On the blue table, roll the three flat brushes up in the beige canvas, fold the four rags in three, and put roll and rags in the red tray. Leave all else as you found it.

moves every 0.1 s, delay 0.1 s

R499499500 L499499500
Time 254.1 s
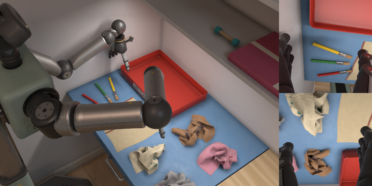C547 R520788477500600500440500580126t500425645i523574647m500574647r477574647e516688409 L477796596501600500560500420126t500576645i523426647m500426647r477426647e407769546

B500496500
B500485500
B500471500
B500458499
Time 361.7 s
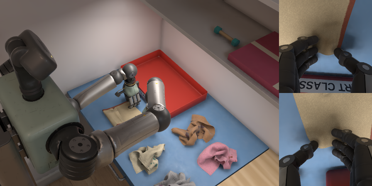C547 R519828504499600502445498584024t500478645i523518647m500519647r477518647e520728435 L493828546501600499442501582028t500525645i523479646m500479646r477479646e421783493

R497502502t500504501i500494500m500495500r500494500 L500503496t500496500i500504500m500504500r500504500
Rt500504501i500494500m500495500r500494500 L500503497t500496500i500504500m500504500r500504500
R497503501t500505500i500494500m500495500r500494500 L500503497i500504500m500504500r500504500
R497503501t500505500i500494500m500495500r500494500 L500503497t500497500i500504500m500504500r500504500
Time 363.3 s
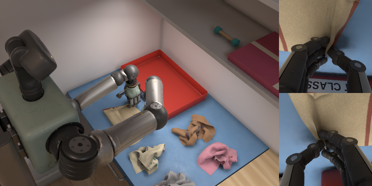C547 R518828507498600503445497584000t500490645i523497645m500506648r477497645e518728438 L495828543501600499442502582000t500512646i523499647m500495648r477499647e421783492

L499504499t500490496i500504498m500506497r500504498
hold
hold
hold
hold
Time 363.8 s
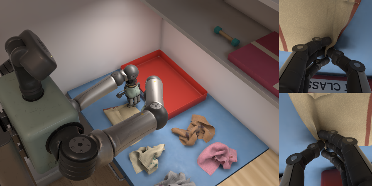C547 R518828507498600503445497584000t500490645i523497645m500506648r477496645e518728438 L494828544501600499442502582000t500511645i523502645m500494647r477503645e421783492

Rt500512495i500497499m500491496r500498499 Lt500488495i500504499m500509497r500502500
Rt500515493i500496498m500489495r500496498 Lt500485493i500505498m500511496r500503499
Rt500515493 Lt500484493
hold
Lr500501499
hold
Li500502499
R498502499 L499503498
R498499498 L498500497
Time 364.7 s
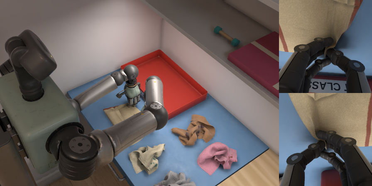C547 R517828507498600503445497584000t500491645i523493644m500507647r477493643e518728437 L494828544501600499442502582000t500510645i523505644m500493647r477507643e421783492

R498494497500501499500 L498496497501501499500
R497488496501501497500 L497490496502501498500
R495484496502500497500 L495485495503500498500t500486493m500514495
R494483494503500497500 L493483495503500497500
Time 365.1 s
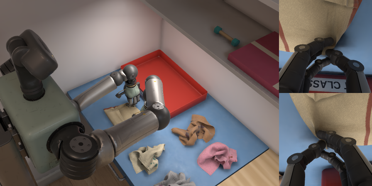C547 R517825506501600504446497584000t500492644i523493644m500508648r477493643e521726435 L494825543503600501443501582000t500508645i523506644m500491648r477507643e419784490

R494483494504500497500 L493484495503500496500r500501500
R493485494505500497500 L492485494503500495500
R491486493505500497500 L491485493503500495500
R489486492505500497500 L489486493504500495500
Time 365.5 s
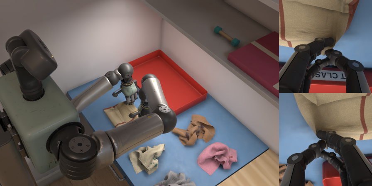C547 R514818504505599510446494584000t500492644i523493643m500508648r477493643e527724429 L491819541509599506443501582000t500507644i523506644m500491649r477507643e415786485

R488487492505500497500 L488488492504500495500
R488489492505500497500 L488490492503500495500
R489490492505500497500 L489491492503500495500
R488491491505500498500 L488491491503500495500
